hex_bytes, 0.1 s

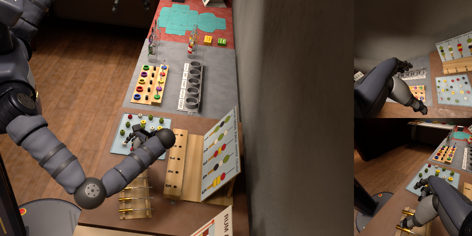R -104 986 977, -57 82 -8, -14 0 99, 60, tips 15 -5 124, 15 97 125, 6 43 75, -10 40 66, -22 39 60. L -121 524 1229, 0 100 0, -94 0 -33, 96, tips 15 12 123, 21 -106 124, 4 -106 125, -13 -107 122, -28 -104 102. Base. Camera 1977, 6 64 77, 100 -9 0

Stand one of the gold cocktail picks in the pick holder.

7D87F98418008008008EF8018257FA7FC7D77FA800800800800800800800800800800800800800800800000800800800800800800800800800800800800800800800800800800
